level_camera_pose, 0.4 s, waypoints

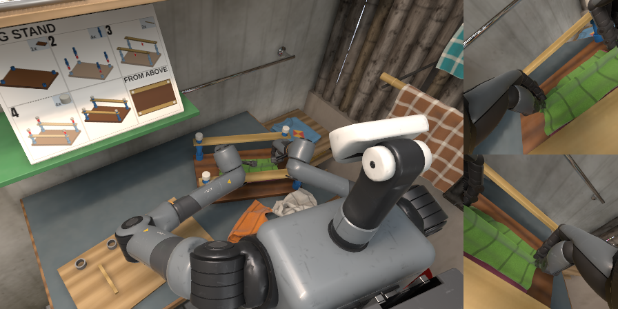R 227 854 822, -3 99 13, -22 -13 97, 0, tips 15 39 123, 24 49 125, 6 49 124, -13 48 121. L 35 856 782, -1 99 13, 10 13 -99, 0, tips 17 -47 122, 25 -59 124, 6 -55 125, -13 -51 121. Base. Camera 1730, 5 71 70, 100 -7 0
R557713456497599513478487597000t500500500i500500500m500500500r500500500 L509714446499599513510513401000t500500500i500500500m500500500r500500500 B500500500

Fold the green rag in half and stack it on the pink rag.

R556716457496599516478483596000t506526488i499482492m500493496 L509716447499599517510517402000t504475487i498513495m500511495
